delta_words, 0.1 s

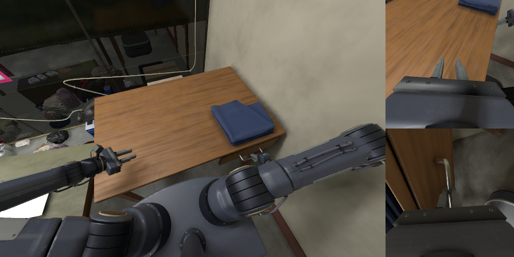R 366 818 320, -24 72 65, 25 70 -67, 10. L -292 632 262, 61 56 56, 68 0 -74, 28. Base. Head -17 57. Camera 1504, 0 84 54, 100 0 0

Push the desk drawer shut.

R left 5 away 7 tipaway 1 tipleft 1 close 9 L right 0 tipaway 0 B500500500
